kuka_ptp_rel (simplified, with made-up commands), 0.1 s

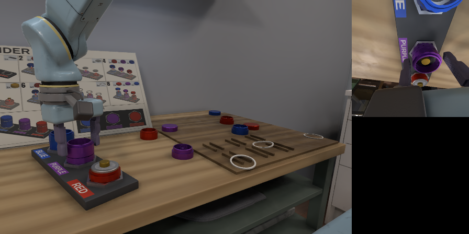R joints -48 52 -13 80 -2 58 -11, 525 392 53, 0 0 -100, 44 -90 0, 62. Torso joints 505. Base. Camera 73 430 206, 83 -51 -21, -52 -85 2

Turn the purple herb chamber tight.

PTP_REL {A1 0.10, A2 -0.12, A3 0.15, A4 0.28, A5 -0.20, A6 -0.37, A7 -1.27}
